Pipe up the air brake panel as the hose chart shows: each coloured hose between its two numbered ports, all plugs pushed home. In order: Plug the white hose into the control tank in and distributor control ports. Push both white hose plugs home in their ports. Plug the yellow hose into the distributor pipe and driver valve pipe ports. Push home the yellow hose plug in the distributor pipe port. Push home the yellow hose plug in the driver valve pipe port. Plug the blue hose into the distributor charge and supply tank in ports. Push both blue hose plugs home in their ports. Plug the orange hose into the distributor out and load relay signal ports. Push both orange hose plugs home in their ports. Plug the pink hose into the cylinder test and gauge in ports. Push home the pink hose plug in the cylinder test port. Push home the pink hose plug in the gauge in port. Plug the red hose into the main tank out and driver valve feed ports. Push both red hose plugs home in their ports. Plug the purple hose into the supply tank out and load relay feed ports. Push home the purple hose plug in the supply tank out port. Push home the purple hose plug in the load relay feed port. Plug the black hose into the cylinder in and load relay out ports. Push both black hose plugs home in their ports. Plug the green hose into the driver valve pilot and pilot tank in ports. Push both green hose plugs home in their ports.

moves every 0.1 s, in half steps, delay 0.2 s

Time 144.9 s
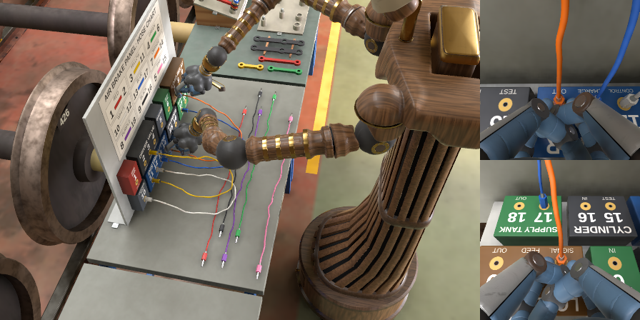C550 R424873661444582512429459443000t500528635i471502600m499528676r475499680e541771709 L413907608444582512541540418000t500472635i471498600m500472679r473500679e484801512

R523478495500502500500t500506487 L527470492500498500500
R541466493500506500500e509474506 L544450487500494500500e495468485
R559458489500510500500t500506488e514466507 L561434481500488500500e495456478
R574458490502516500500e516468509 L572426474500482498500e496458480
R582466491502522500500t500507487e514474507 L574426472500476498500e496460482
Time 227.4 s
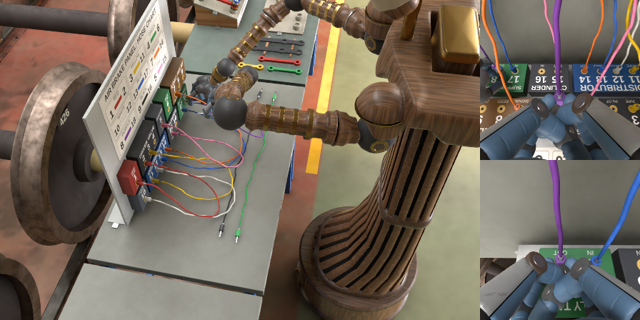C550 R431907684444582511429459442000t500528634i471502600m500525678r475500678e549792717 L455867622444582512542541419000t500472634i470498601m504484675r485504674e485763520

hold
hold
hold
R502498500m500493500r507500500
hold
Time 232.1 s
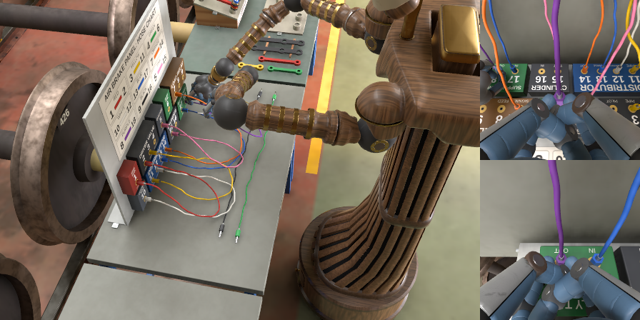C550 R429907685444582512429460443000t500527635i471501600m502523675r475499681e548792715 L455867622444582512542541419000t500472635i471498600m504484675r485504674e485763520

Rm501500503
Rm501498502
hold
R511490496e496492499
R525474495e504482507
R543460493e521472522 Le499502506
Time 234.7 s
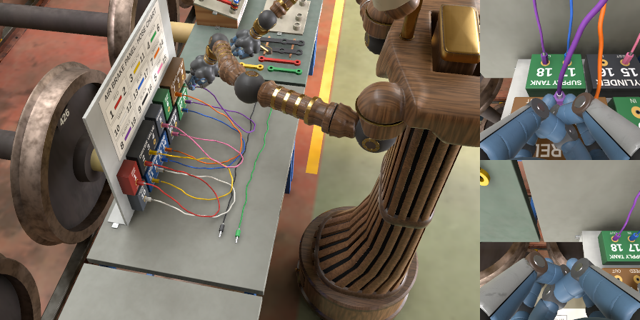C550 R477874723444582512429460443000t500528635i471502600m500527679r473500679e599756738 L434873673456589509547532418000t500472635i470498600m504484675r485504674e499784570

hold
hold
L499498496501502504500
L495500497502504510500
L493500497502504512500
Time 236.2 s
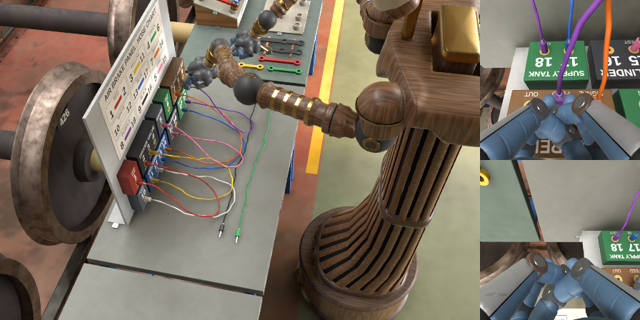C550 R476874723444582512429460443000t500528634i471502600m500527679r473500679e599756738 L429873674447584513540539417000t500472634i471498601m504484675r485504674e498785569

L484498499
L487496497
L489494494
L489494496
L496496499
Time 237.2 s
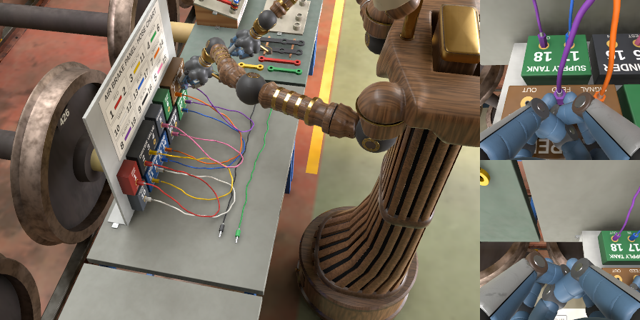C550 R477874723444582512429460443000t500528634i471502600m500527679r473500679e599756738 L425873675447584513541539417000t500472634i470498600m506486673r488508672e500787571

L501498496501500504500
L505498495501500504500
L509498494501500504500
L509496494
hold
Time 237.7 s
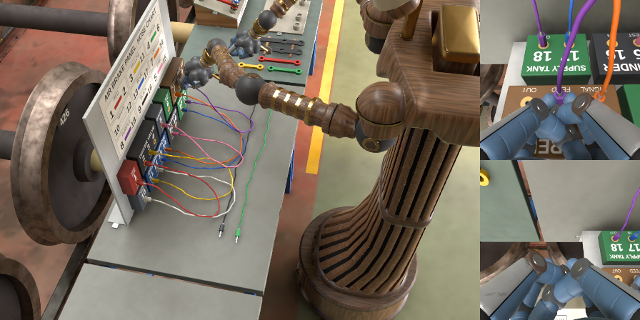C550 R476874723444582512429460443000t500528636i471502600m500527679r473500679e599756738 L425873675445583514540540417000t500472634i471498601m505486673r487507672e499787570

hold
hold
Lm500493500r493500500
Lt500494488m499493500r493498500
Lm498493500r493497500
L502498498m499493500r493497500
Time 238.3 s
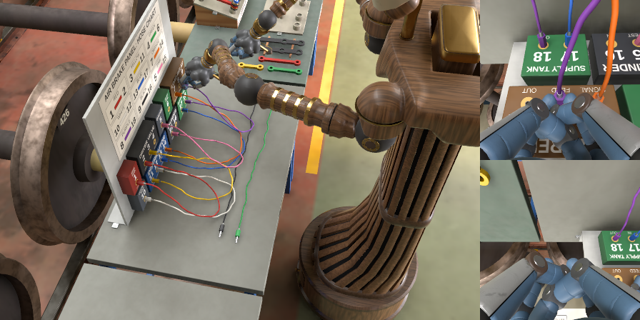C550 R476874723444582512429460443000t500528635i471502600m500527679r473500679e599756738 L426873675445582514539540417000t500472634i471498601m504484674r485506673e498786570

Lm498494503r492498504
Lm498498503r497498503
Lm498502502r502498502
Lm499502502r503499502
Lr501499502
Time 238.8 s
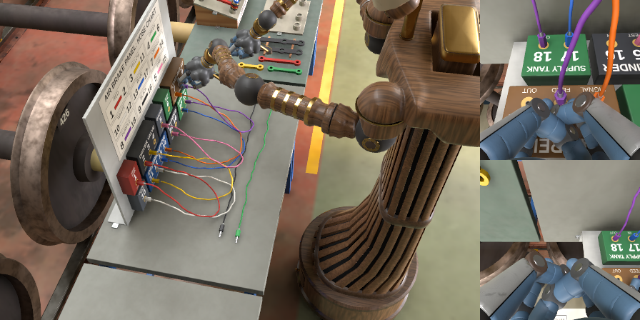C550 R476874723444582512429460443000t500528634i471502600m500527679r473500679e599756738 L425873675444582514539540417000t500472635i471499600m501474676r474502676e499786570

Lt500493486m500500502r499499503
Lr499499501
Lt500493487
L505498495
L521500492500498500500e504494507
L534500489500496500500e501492504
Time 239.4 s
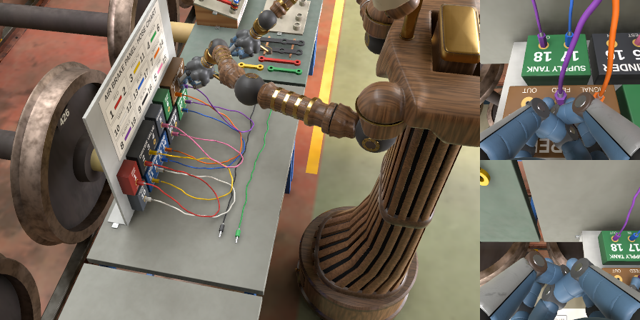C550 R476874723444582512429460443000t500528636i471502600m500527679r473500679e599756738 L426873675444582514539540417000t500472634i471498600m500475679r475500679e499786570

L534498489500496500500t500494487
L526498488500496500500
L517500492
L507500496t500493486
hold
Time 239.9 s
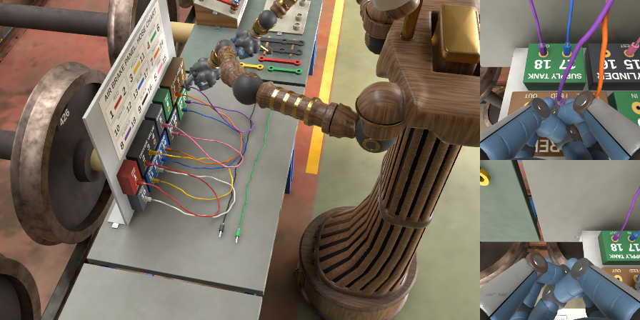C550 R477874723444582512429460443000t500528634i471502600m500527679r473500679e599756738 L433874673444582512542541419000t500473636i471499600m500475679r475500678e497783568

Lt500493487
hold
hold
L503496497
Lt500494487
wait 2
Lt500493486
hold
Lt500493487m500508499r507500500
Lt500494487m500509498
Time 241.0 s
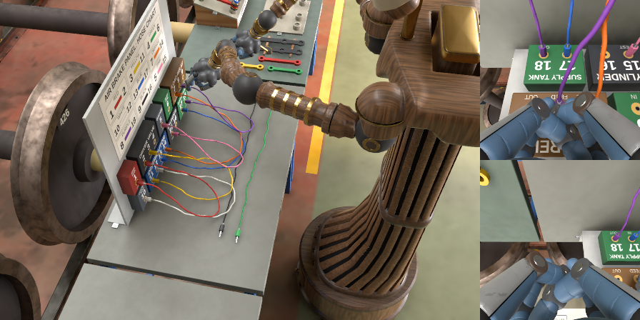C550 R476874723444582512429460443000t500528635i471502600m500527679r473500679e599756738 L433874673444582512542540419000t500472634i471498600m500475679r475500678e497783568

Lt500494487m500510497r507500500
Lm500511496r507500500
Lm500511495r507500499
Lt500493487m500511495r507500499
Lt500493487m499512494r506500499
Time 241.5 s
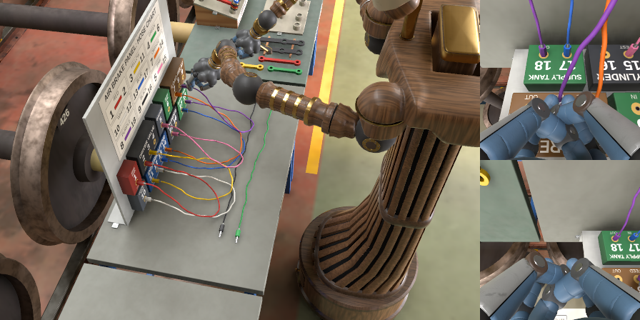C550 R476874723444582512429460443000t500528634i471502600m500527679r473500679e599756738 L433874673444582512542540419000t500473634i471499600m500485677r484500679e497783568

hold
Lm499512494r505500499
L503498497t500493487m499512494
R502498498
Lm499512494
hold
L502498498t500493488
L496498499
L488496501
L484496499m499512494
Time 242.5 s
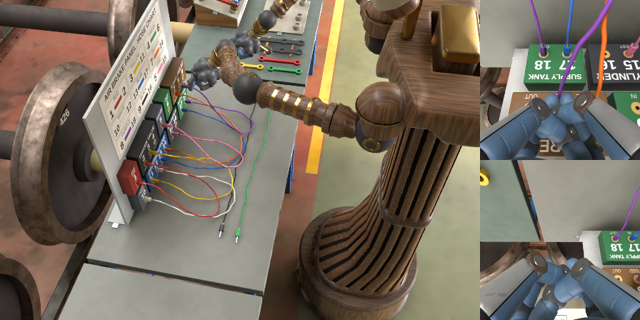C550 R476874723444582512429460443000t500528634i471502600m500527679r473500679e599756738 L433874673444582512542540419000t500473634i471499600m501486677r487500681e497783568

L481496498t500493486m498512494
L479494498r501496500
L477492497m495512494r499492500
L476494495t500493487r496489502
L474494495t500492488r491489505
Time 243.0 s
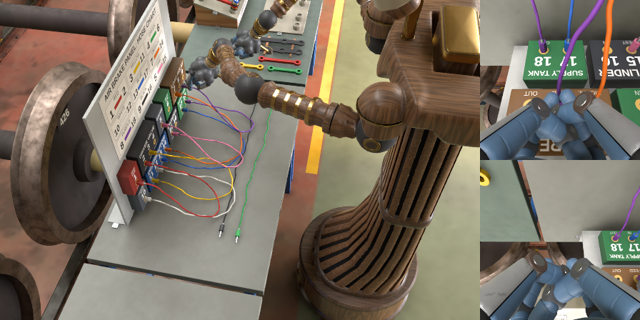C550 R477874723444582512429460443000t500528636i471502600m500527679r473500679e599757738 L430873674444582512542540418000t500473633i471499600m503488676r494506677e498785569

L474492495t500492488r488489507
L475492497t500493486r486489507
L475496499t500493487r485489507
L481500498
L487500497r501491500
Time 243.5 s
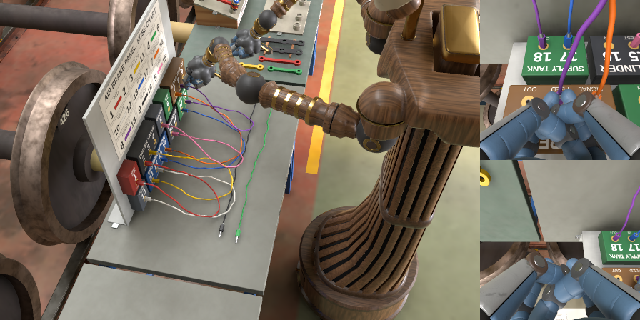C550 R477874723444582512429460443000t500528634i471502600m500527679r473500679e599757738 L427872675445583512542540418000t500473632i471499601m504490675r490506679e499785570

L488500492t500493489r502489500
L500500490t500492489e502500508
L510502490
L510502492t500493487r502489499
Lr504489497
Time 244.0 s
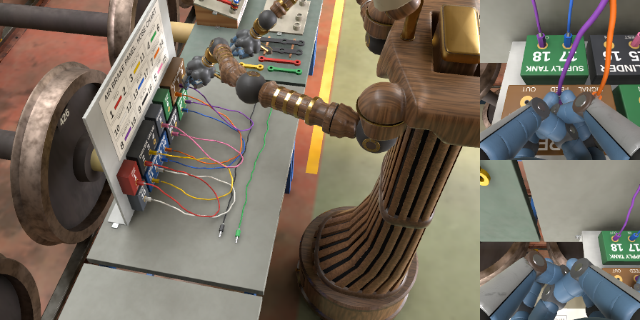C550 R476874723444582512429460443000t500528636i471501600m500527679r473500679e599757738 L427873674444582512542540418000t500473633i471498601m503488676r489504680e499785571

hold
L501498496
Lt500493488m500493500r493500501
Lt500493489
Lm500493500
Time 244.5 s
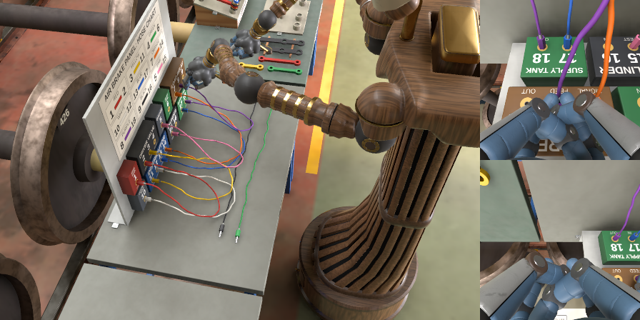C550 R476874723444582512429460443000t500528635i471502600m500527679r473500679e599756738 L427873674444582512542540419000t500473633i471499600m502486678r487501680e498784570

Lm500493500r493500500
Lm500493500r493500500
Lm499493500r493500500
Lt500493487m499491501r496500501
Lm499496502r498500500
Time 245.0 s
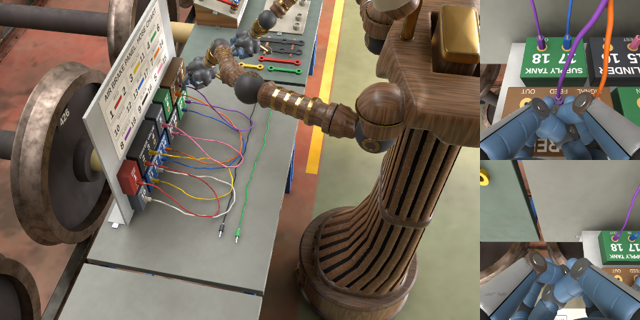C550 R476874723444582512429460443000t500528635i471502600m500527679r473500679e599756737 L427873674444582512542540419000t500472634i471498600m502477676r477501681e499785570

Lm499499502r498499499
Lm499501502
Lr498499499
Lm499501500r499500499
hold
L505494497
R505500495500506500500 L519480492500498500500
R509504492500512500500 L536466488500496500500
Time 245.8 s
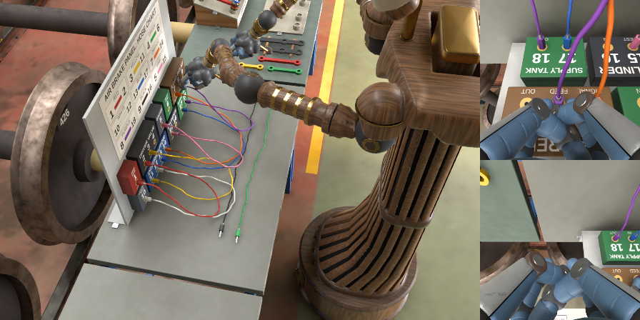C550 R476874723444582512429460443000t500528636i471502600m500527679r473500679e599756738 L427873674444582512542540419000t500472636i471499600m500472679r473500679e499784570

R510506490500516500500 L559456479500490500500
R512508489500520500500 L578454473500480500500e499460496
R514508489502524500500 L587460467500472500500e505462505
R514510491502526500500 L588470461500468498500e508468509
R514512487500526500500 L579484446498466498500
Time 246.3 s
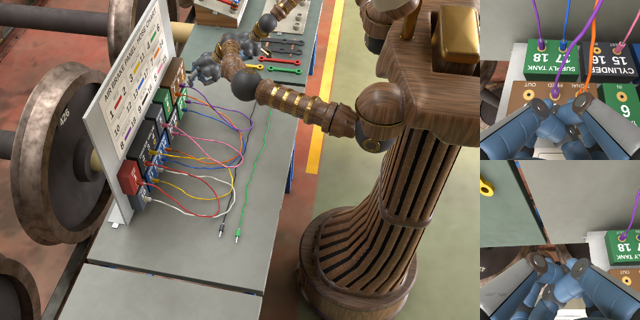C550 R478876722446582518422459452000t500528634i471502600m500527679r473500679e600762739 L439864670443582508548541423000t500472635i471498600m500473679r473500679e496776565

R512510487500526502500 L564492433498464498500
R512510487502526500500 L546506419498464498500
R512510487502526500500 L531516407498466498500e488500474
R512510487502526500500 L518524400498470498500e484500464
R514510489502526500500 L509526400498472498500e481510459
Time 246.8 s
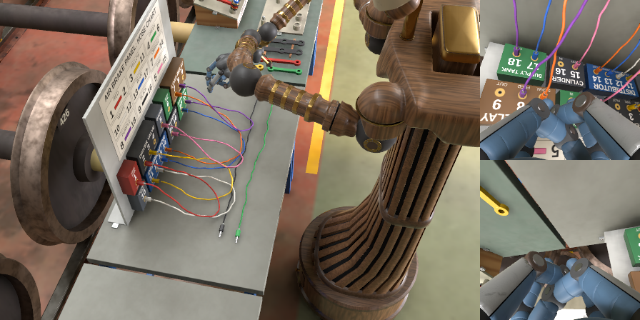C550 R482879720452582531413459473000t500528636i471501600m500527679r473500679e597771740 L458861654443581490569542441000t500472634i471498600m500473679r473500679e495769561

R514510489500526500500 L507528400500474498500e480512455
R514512489500524500500 L507530400500474498500e482512455
R514512489502524500500 L507530400498474498500e482518453
R514510489502526500500 L505528401498474498500e484516452
R512512489500526500500 L505528401500474498500e485514450
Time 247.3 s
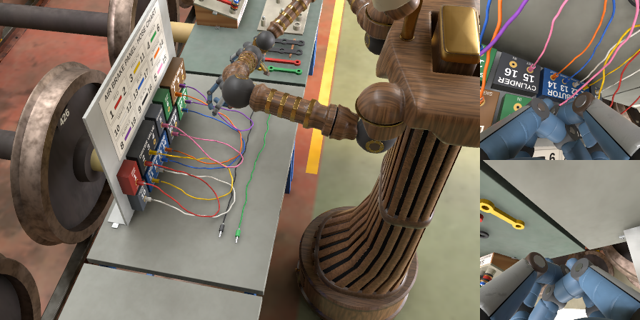C550 R486883718461582542409459495000t500528635i471502600m500527679r473500679e592778739 L461868627447582476582542461000t500472635i471498600m500473679r473500679e489769547

R514514489500526500500 L505528401500474498500e486516446
R514512489502526500500 L505528401498474498500e487520450
R514514489502526498500 L505528401498474500500e489522449
R514514489500526498500 L506528403500474500500e492514442
R516516486500526500500 L506528403500474498500e493516440
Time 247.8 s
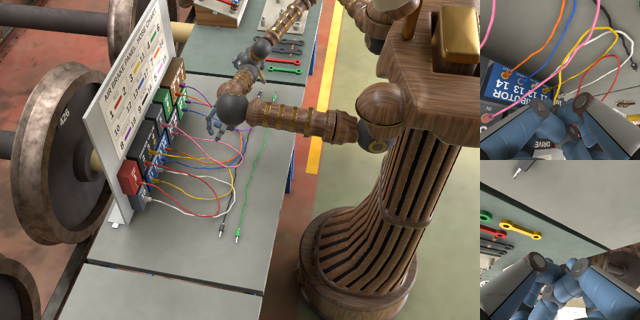C550 R489887716473582551410459518000t500528634i471502600m501527679r473500679e585786737 L463876599455582464590541482000t500472634i471498600m500473679r473500679e485772531

R516514490502526500500 L504524403498474498500e495514438
R516518488500524500500 L505528401498474500500e497516437
R516520486500524500500 L505528401500476500500e499518437
R516520488502526500500 L504526403500476500500e501516436
R518524488502526500500 L504530403500474500500e503516438
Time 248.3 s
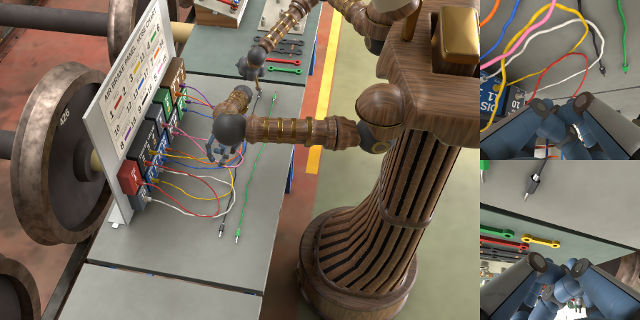C550 R494892713486582555417460539000t500528635i471502600m501527679r473500679e579794734 L464885572466582454591541504000t500472635i471498600m500473679r473500679e483775513

R519528486500526500500 L506534403500476498500
R519528486500526500500 L505538407498478498500
R521532485500524500500 L506546411500478500500e509528445
R523538485500522500500e482536483 L505554417500478500500e508532453
R523540485500520500500e484536483 L504558423500480500500e509538457
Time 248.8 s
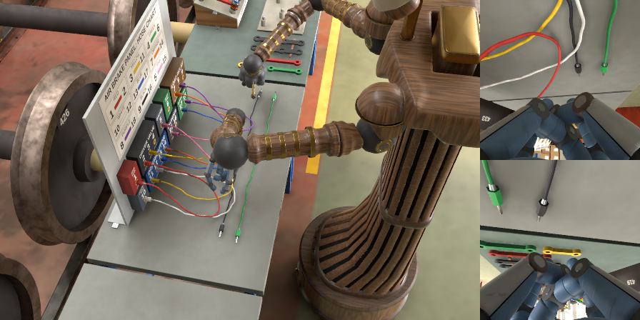C550 R499900710501582557430460559000t500528634i471502600m500527679r473500679e575804731 L465894545477582447588541525000t500472634i471498600m500473679r473500679e485780494

R520538488500516500500 L504556434500484500500t500494487e511538463
R518532490500510500500 L503548448500486500500e509534474
R514522491500506500500 L505534464500490500500e505524487
R509514494500504500500 L503522477500494502500
R505506497 L501510487
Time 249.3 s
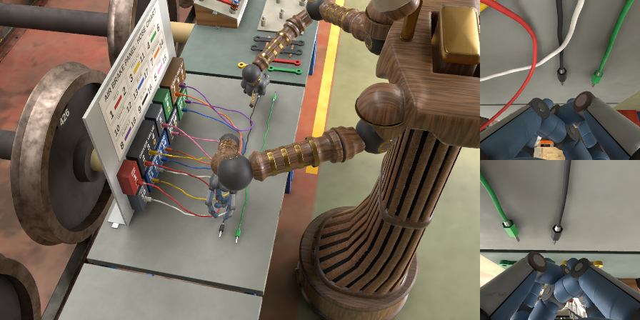C550 R505910707510582556441460570000t500528635i471502600m500527679r473500679e574813728 L466909525487582444582540540000t500473636i471499600m500473679r473500679e488789482

Lt500493487
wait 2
Lt500493487
hold
R500498500 L500500500
hold
L502500500
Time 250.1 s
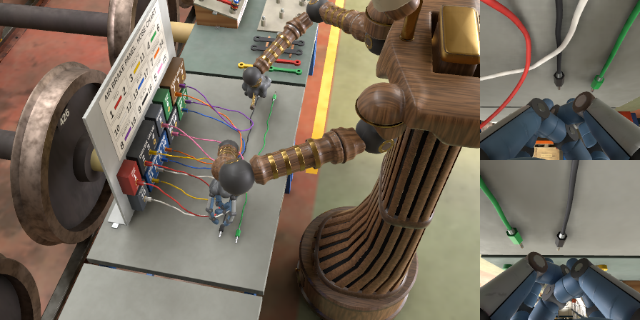C550 R506913706511582556442460571000t500528635i471502600m500527679r473500679e574814727 L467912522488582444581541543000t500472635i470498600m500473679r473500679e488791480

hold
R502498498 Lt500494487
R502500498 L502502500
R500508498502506500500 L502512502
R498516498502514500500 L505524505500502498500
R498526498500516500500 L505530505
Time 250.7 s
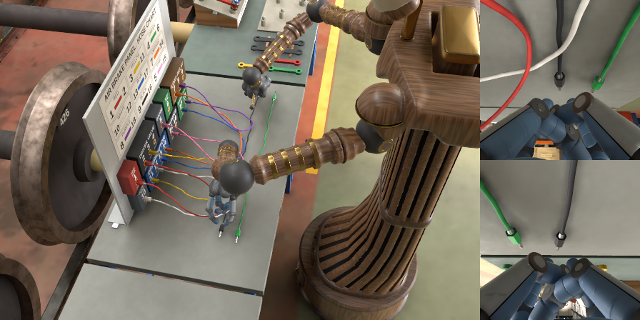C550 R506913706511582556442460571000t500528634i471502600m500527679r473500679e574815727 L466913523488582444581541543000t500472634i471498600m500473679r473500679e488791480

R498532498500516500500 L503532503t500493487
R500528498502510500500 L502526502t500493487
R502520498502504502500 L502516498
R502510498 L502506498
hold
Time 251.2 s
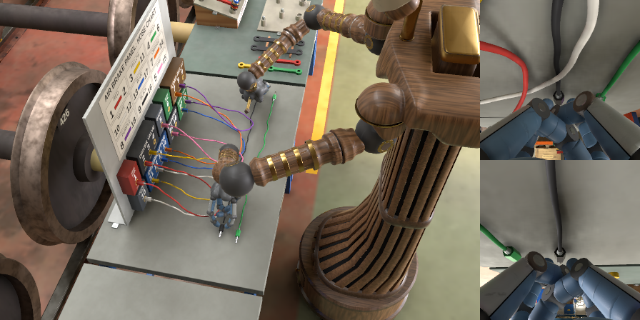C550 R505920706519582555451460577000t500528636i471502600m500527679r473500679e571822723 L467921524489582443582540542000t500472636i471499600m500473679r473500679e488798483

R502498500
hold
Lm500507500r507500500
Lm500514494r515500493
Lm500515493r515500493
